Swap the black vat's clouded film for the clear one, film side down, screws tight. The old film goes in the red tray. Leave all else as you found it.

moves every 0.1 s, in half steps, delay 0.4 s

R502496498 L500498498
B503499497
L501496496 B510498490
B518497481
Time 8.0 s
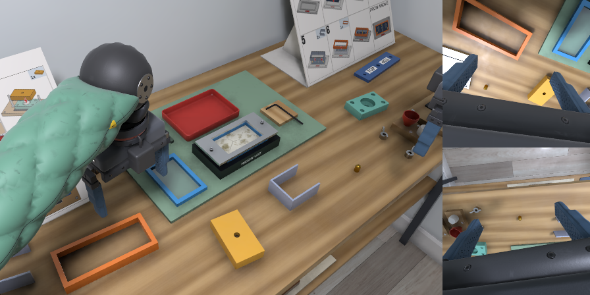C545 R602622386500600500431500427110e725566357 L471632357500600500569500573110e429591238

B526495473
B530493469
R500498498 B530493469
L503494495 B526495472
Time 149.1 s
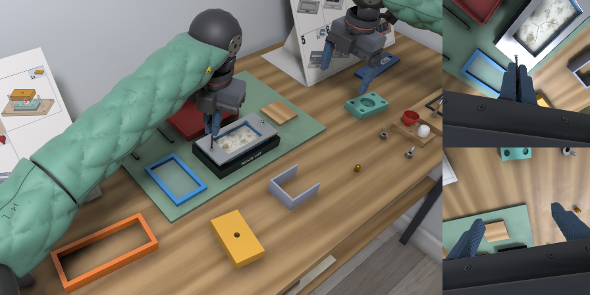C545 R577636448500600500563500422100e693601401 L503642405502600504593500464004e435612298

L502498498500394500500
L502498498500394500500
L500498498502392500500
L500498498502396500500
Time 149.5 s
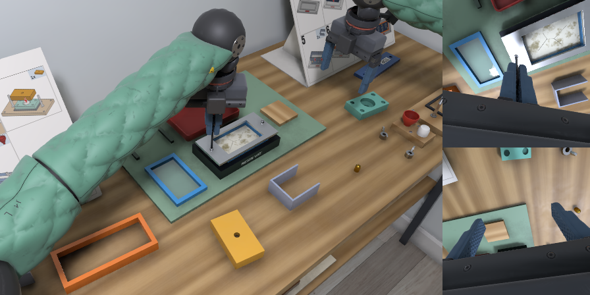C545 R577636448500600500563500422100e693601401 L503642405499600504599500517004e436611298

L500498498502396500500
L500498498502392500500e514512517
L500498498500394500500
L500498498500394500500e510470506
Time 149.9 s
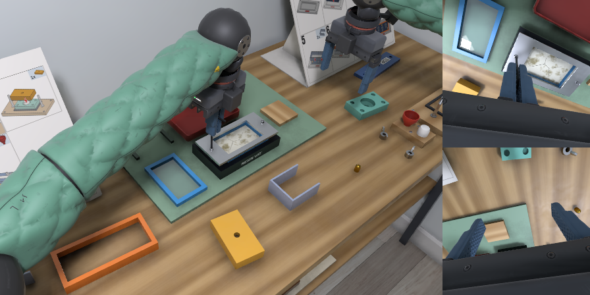C545 R577636448500600500563500422100e693601401 L503641405496600503555500583004e437609299

L500498498502392500500
L500498498500390500500
L500498498500390500500
L500498498500388502500
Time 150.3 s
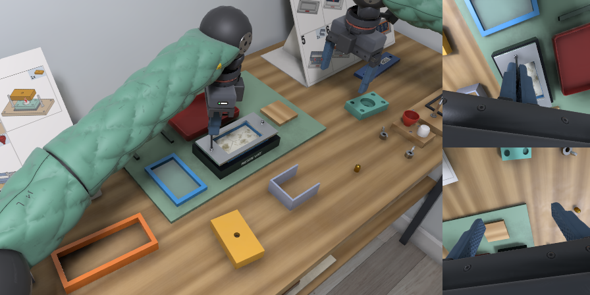C545 R577636448500600500563500422100e694599401 L503641405495600499479500598004e438610301

L500498498500390502500
L499498496500392500500
L497498497502392500500
L497498497500392500500
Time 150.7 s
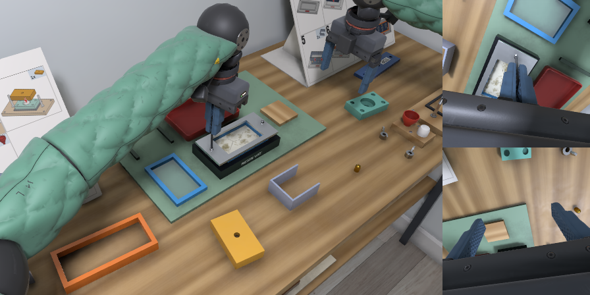C545 R577636448500600500563500422100e693600401 L503641405498600496413500550004e439605301

L499496496500408500500
L500490498500448502500
L500486498500496502500
L500484498500552500500
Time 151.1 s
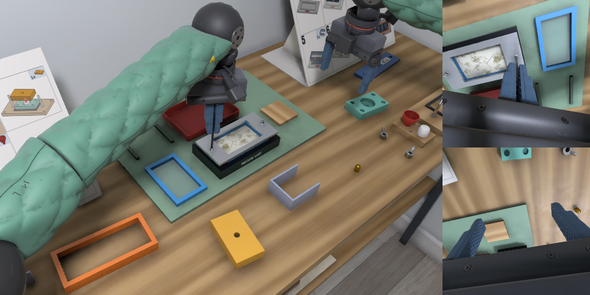C545 R577636448500600500563500422100e693600401 L503641405501600496405500470004e438605300

L502490498500590500500
L502494498500602500500
L501494496500606500500
L501492496500608500500
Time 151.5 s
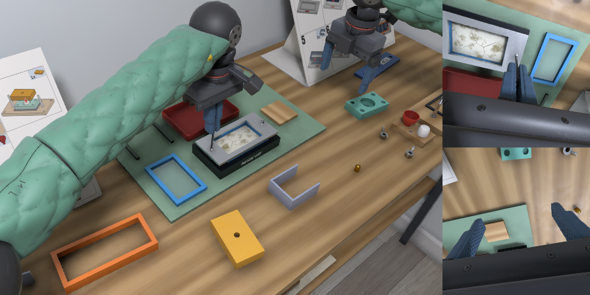C545 R577636448500600500563500422100e694600401 L503640405502600496424499435004e438603300

L502492498500610500500
L502494498500612500500
L501494496500612498500
L501494496500614498500
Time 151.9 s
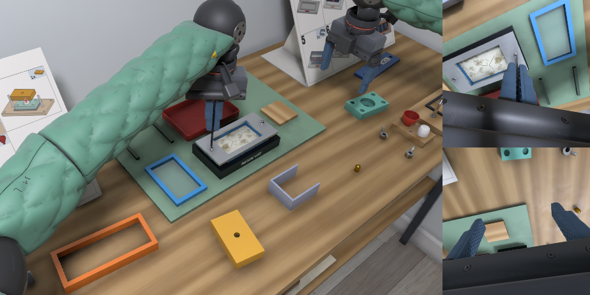C545 R577636448500600500563500422100e694600401 L503639405499600495400499504004e439603301

L499494496500614500500
L499494496500610500500
L501492496500608500500
L501494496500608500500
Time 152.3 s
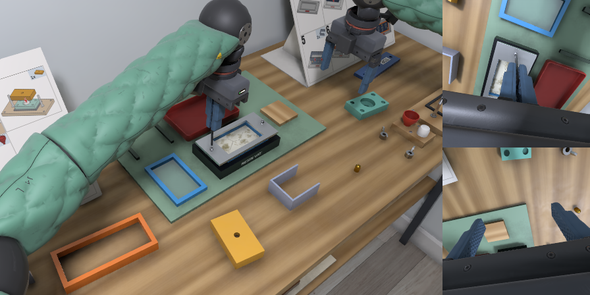C545 R577636448500600500563500422100e694600401 L503638405496600497436500577004e439604301

L499494496500606500500
L497494497500604500500
L497492497500604498500
L499494496500604498500
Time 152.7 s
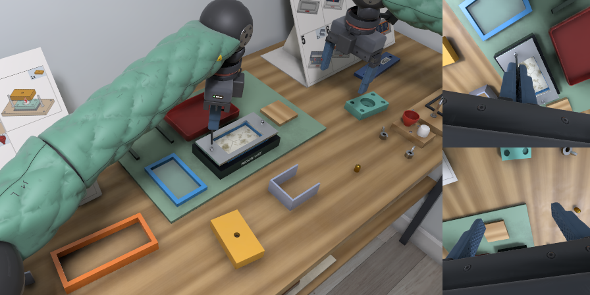C545 R577636448500600500563500422100e694600401 L503638405495600501515500599004e438604300

L499494496500608500500
L500494498500606500500
L500494498500606500500
L500494498502580500500
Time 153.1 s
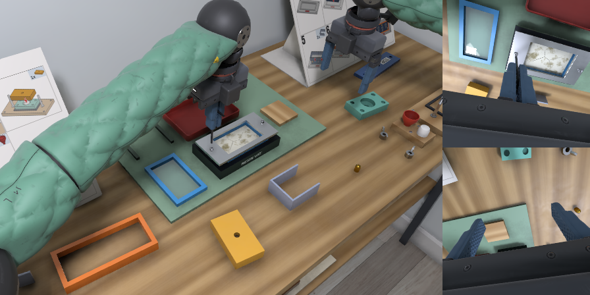C545 R577636448500600500563500422100e694600401 L503637405498600504581500558004e436605298

L499494496502538500500
L501496496
hold
hold
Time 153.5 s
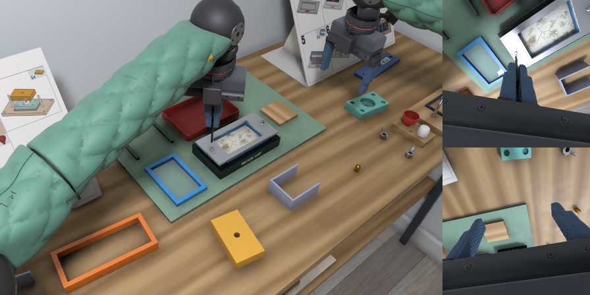C545 R577636448500600500563500422100e694600401 L503636405502600504598499480004e436607298

hold
L500508498
L500516498
L499518496
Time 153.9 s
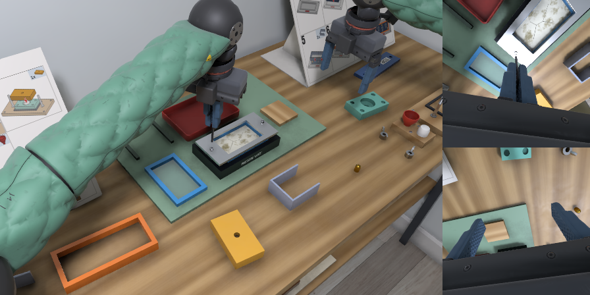C545 R577636448500600500563500422100e694600401 L503636405502600504593499464004e436607298

L499512496
L499506496
L500502498
L500502498
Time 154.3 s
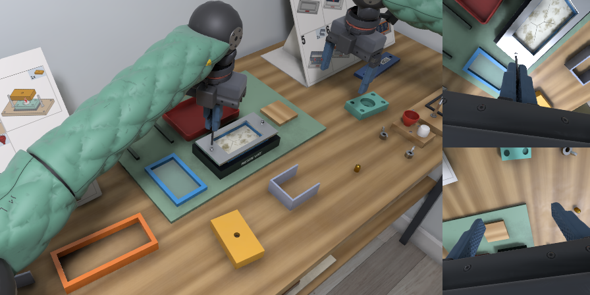C545 R577636448500600500563500422100e694600401 L503639405502600504593499464004e435608298

L500502498
L499500496
hold
hold
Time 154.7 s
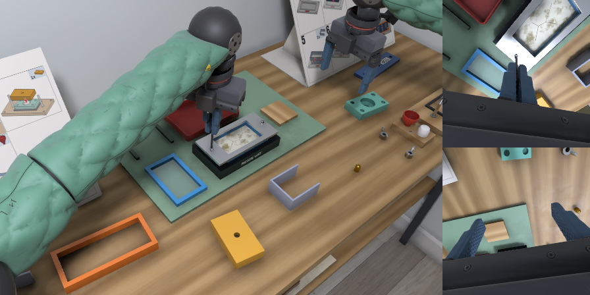C545 R577636448500600500563500422100e694600401 L503641405502600504593499464004e435610297

L500498498498454500500
L502498498498408500500
L501498496500394500500
L501498496502392500500
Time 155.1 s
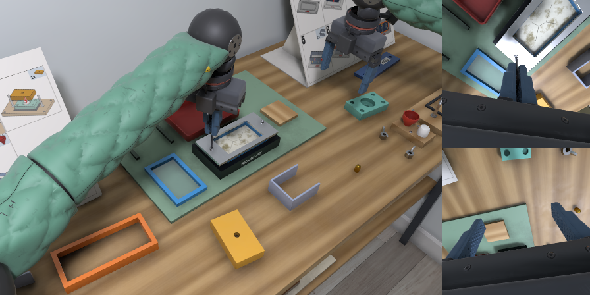C545 R577636448500600500563500422100e694600401 L503641405502600504593499464004e435610297

L502498498500392500500
L502498498498390500500
L502498498500390500500
L502498498500390500500
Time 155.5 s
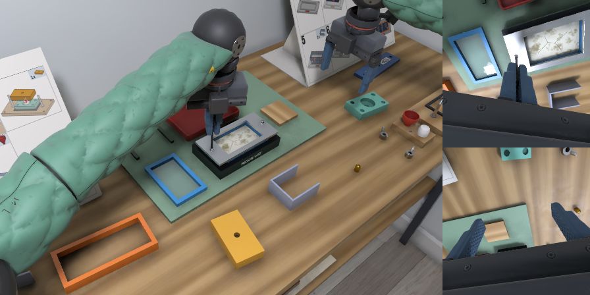C545 R577636448500600500563500422100e694600401 L503641405499600505596499527004e435609298

L500498498500390500500
L500498498502390500500
L500498498502392500500
L500498498500392500500
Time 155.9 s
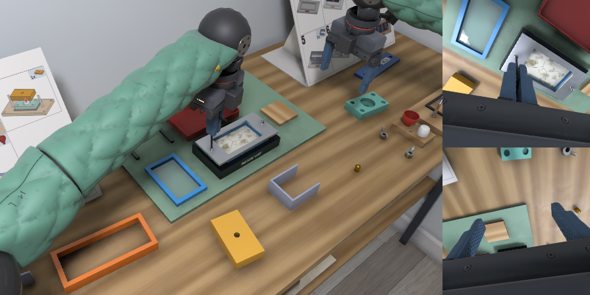C545 R577636448500600500563500422100e693600401 L503641405496600503545500589004e437607299

L500498498500394500500
L500498498500392500500
L500498498500390500500e510474508
L500498498500392502500e506462501
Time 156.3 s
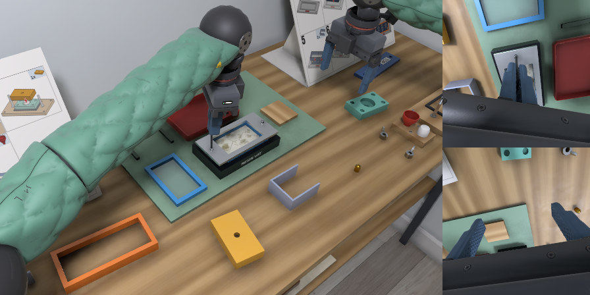C545 R577636448500600500563500422100e693600401 L503641405496600499465500594004e438606300

L500498498500390502500
L498498498500392500500
L498498498500392500500
L497498497500390502500
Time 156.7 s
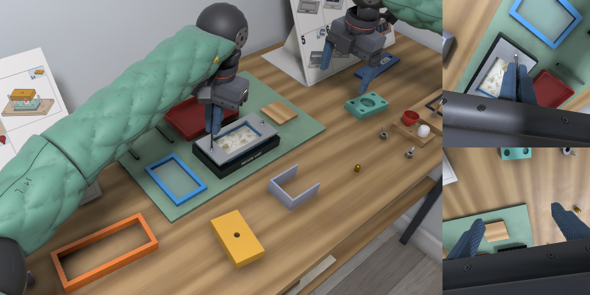C545 R577636448500600500563500422100e693600401 L503641405498600496407500538004e439604300

L499498496500392502500
L499498496502392500500
L499498496500390500500
L499498496500392500500e502490500
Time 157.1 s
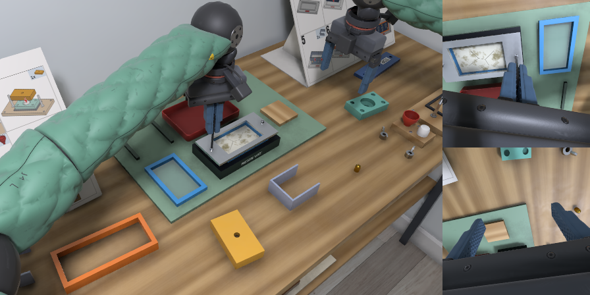C545 R577636448500600500563500422100e694600401 L503641406502600495410499457004e438600299

L499498496500394502500
L499498496500390500500
L499498496500392500500
L499498496500424500500
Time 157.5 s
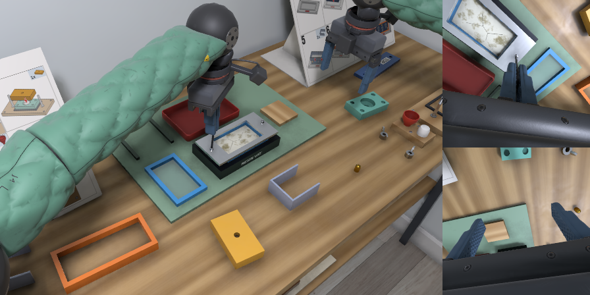C545 R577636447500600500563500422100e694600401 L503641405505600498470499405004e437598297

L499498496500470500500
L500498498500492500500
hold
hold
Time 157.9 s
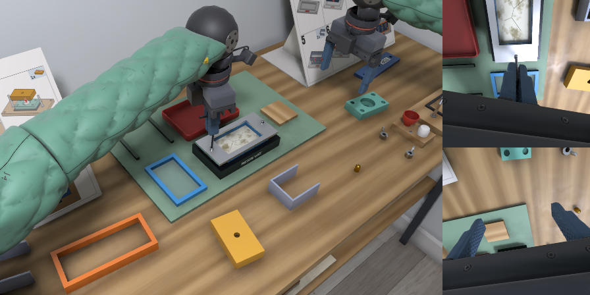C545 R577636447500600500563500422100e694600401 L503641405505600502546499411004e436594295

R486498491 L499484496
R467502481 L497464497
R446506469 L483450481
R429510461 L464452457
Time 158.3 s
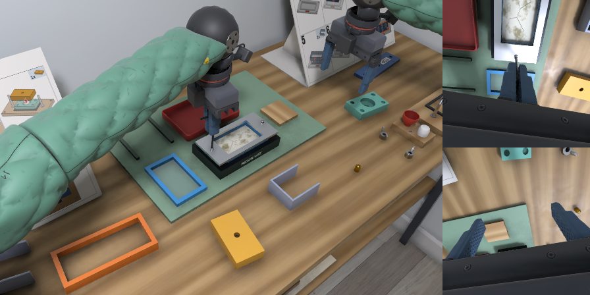C545 R577636448500600500563500422100e693600401 L503641405504600502553499415004e436593295

R416512454e429492531 L445462439
R406514450e423488530 L434472427
R406516450e418492529 L431478423
R407518452e414496528 L431482421
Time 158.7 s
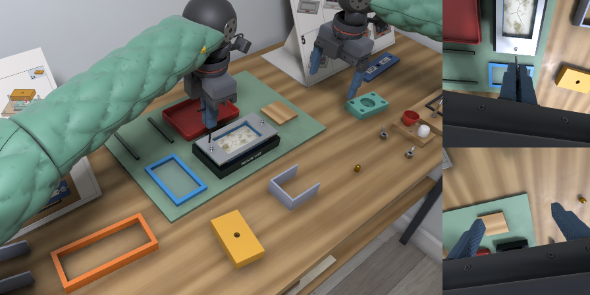C545 R568638443500600500563500422100e689600404 L500634403504600502553500415004e435591293

R409514453e414498526 L431480423
R407514452e407496523 L431480421
R411514453e410500520 L431482421
R418512455e416502517 L428482420
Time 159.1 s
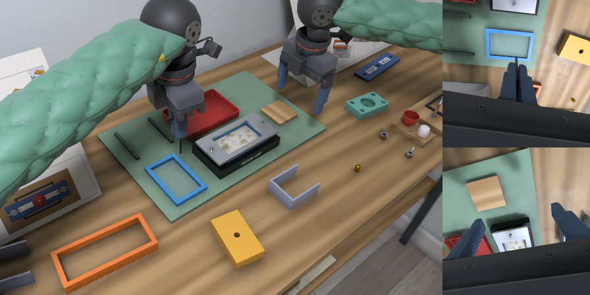C545 R548642433500600500563500422100e674597409 L486629387504600503552500415004e424589278

R437508465e429502512 L429480422
R455506473e446504508 L431482423
R474502483e460502505 L434482427
R490498494e478504503 L442482433
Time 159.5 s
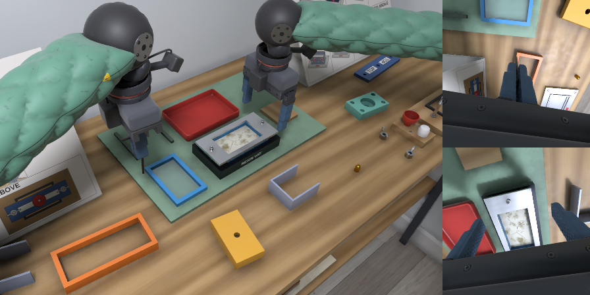C545 R528645423500600500563500422100e657595414 L470625370504600502552500415004e414589259

L453484445
L466490461
L481494478
hold
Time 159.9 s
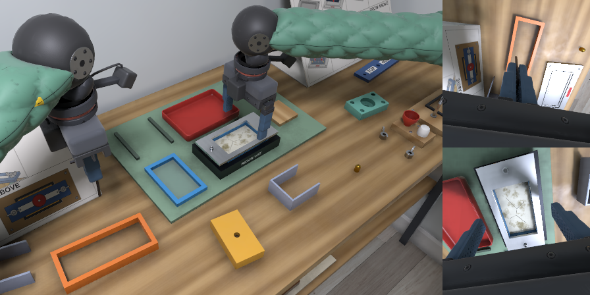C545 R520647419500600500563500422100e647594415 L455622355505600502552500415004e407589240

L500498498
hold
hold
hold
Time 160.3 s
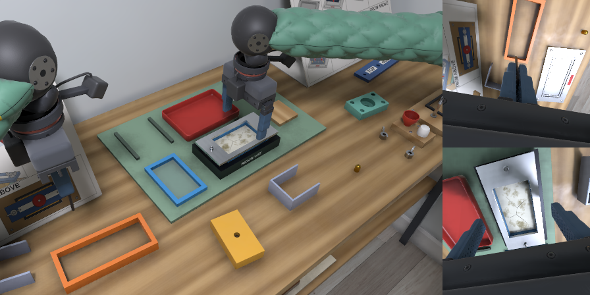C545 R520647419500600500563500422100e646595415 L449621347505600502552499415004e405591230

hold
R502496500
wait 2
R502514498500500500496
R502532498500500500494
R502532498
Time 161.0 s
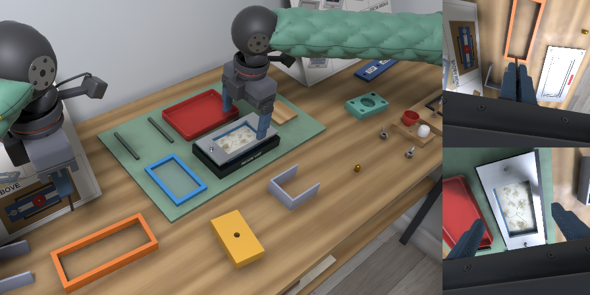C545 R520647419500600500563500422100e646595415 L449621347504600502552499415004e405591230

R500524498
R502518498
R502516498 L502496498
R502508498
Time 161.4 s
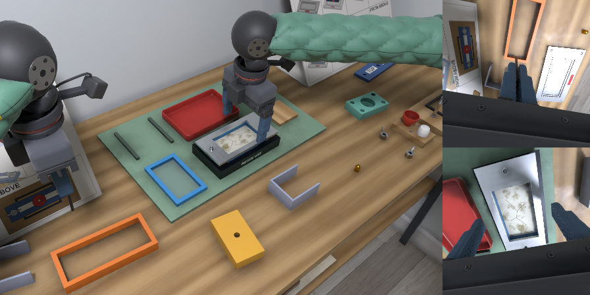C545 R520651419500600500563500422094e647596416 L449621347504600502552499415004e405591230

hold
hold
R500496498500500500476
hold
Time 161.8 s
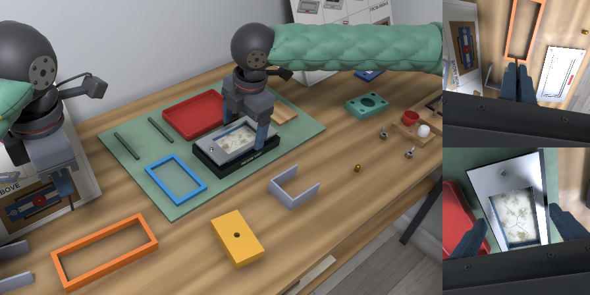C545 R520656419500600500563500422094e647599416 L449621348504600502552499415004e405590230

hold
hold
hold
hold
R502494498
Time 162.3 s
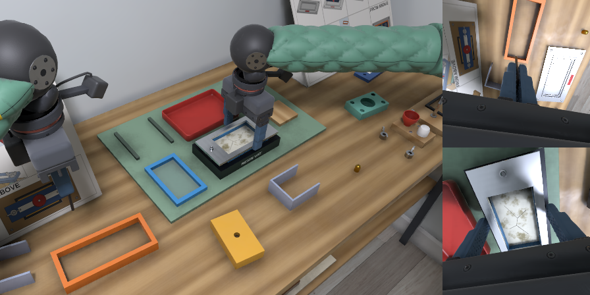C545 R520656419500600500563500422083e647599416 L449621348504600502552499415004e405590230

R502490498
R500486498
R500484498
R502484498
R502484498
R500486498
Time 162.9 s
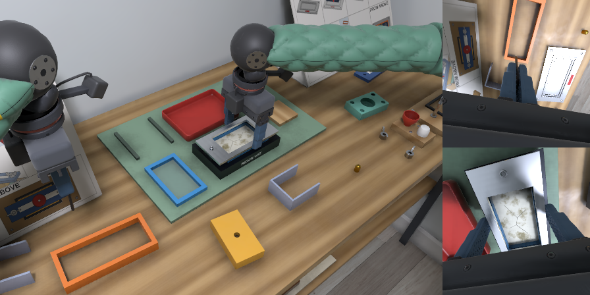C545 R520655419500600500563500422083e647599416 L449621348504600502552499415004e405590230

Re486496501
hold
hold
hold
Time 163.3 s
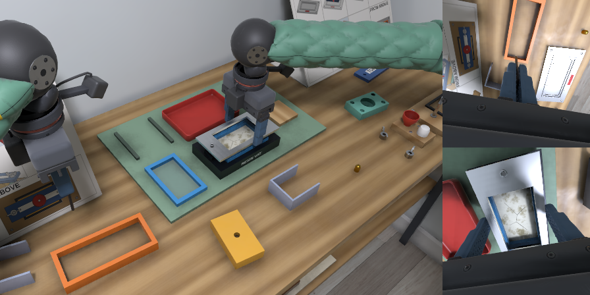C545 R520653419500600500563500422083e647598416 L449621348504600502552499415004e405590230

hold
R507480505
R515466513
R530474532
R546492549
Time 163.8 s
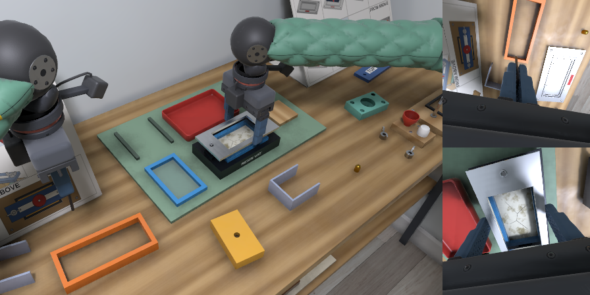C545 R520653419500600500563500422083e647597416 L449621348504600502552499415004e405590230

R555500559e534510496
R557502563e532506495
R555500561
R555500559
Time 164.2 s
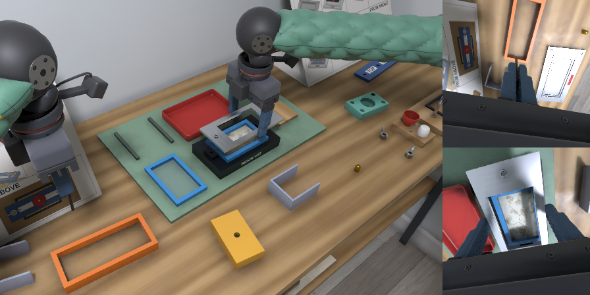C545 R523649423500600500563500422083e650596415 L449621348504600502552499415004e405590230

R555500559
R555502559e520512497
R549504552e516504496
R538506541
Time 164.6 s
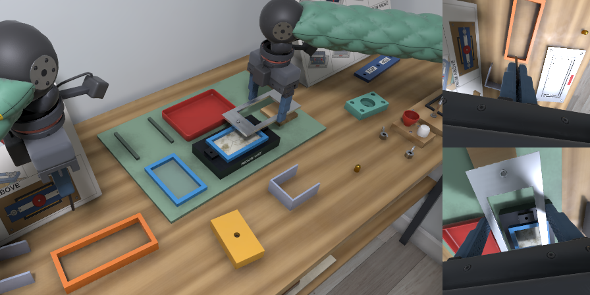C545 R535650436500600500563500422083e660598413 L449621348504600502552499415004e405591230

R524514525
R513520513
R505526505500498498500
R502528500
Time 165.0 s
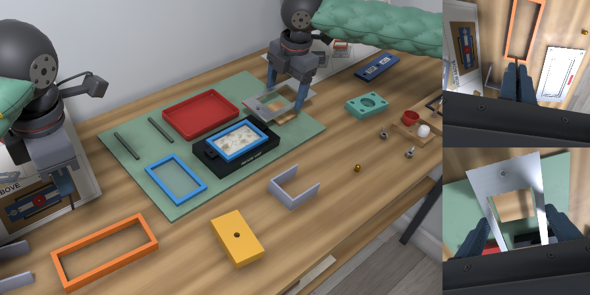C545 R547651450500600500563500422083e668600412 L449620348504600502552499415004e405590230

R499522496
R499514496
R499508496
R500504498
